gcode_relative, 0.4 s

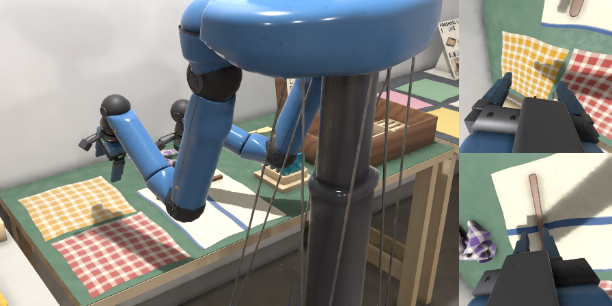R 488 -100 859, 7 -16 -98, -97 22 -10, 30. L 550 171 964, 42 -10 -90, -88 20 -43, 94. Base. Camera -680 1035 1678, 60 -68 -42, -75 -66 -1

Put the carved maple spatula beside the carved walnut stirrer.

T1 G91 G1 X19.2 Y-74.2 Z14.0 A-1.2 B-1.7 C-0.3 S34.8
